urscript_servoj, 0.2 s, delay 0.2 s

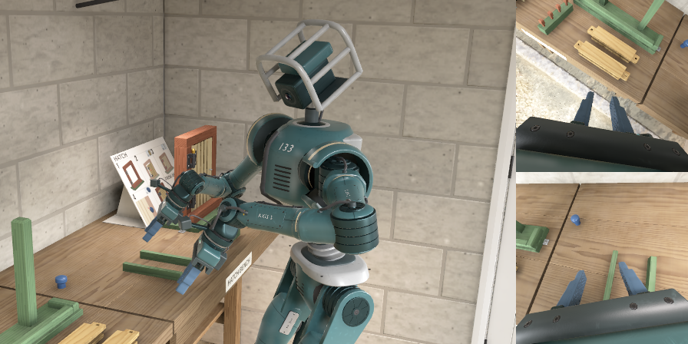R joints 14 48 -30 133 17 -91 -120, 432 -262 139, 61 -14 -78, -23 -97 -1, 60. L joints 89 74 -99 134 56 -60 54, 428 238 199, 53 -16 -84, -27 -96 2, 30. Torso joints 444. Base. Camera 687 1497 804, -31 -92 -25, -95 31 4
servoj([0.2433, 0.8392, -0.5304, 2.3198, 0.2970, -1.5821, -2.0905]) # right
rq_move(117) # right
servoj([1.5477, 1.2859, -1.7300, 2.3403, 0.9819, -1.0515, 0.9485]) # left
rq_move(186) # left
set_torso([0.444])
set_base([0.000, 0.000, 0.0000])

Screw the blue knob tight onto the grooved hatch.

servoj([0.2400, 0.8423, -0.5275, 2.3201, 0.2990, -1.5771, -2.0901]) # right
servoj([1.5483, 1.2826, -1.7297, 2.3410, 0.9807, -1.0555, 0.9519]) # left
set_base([0.006, 0.019, 0.0370])
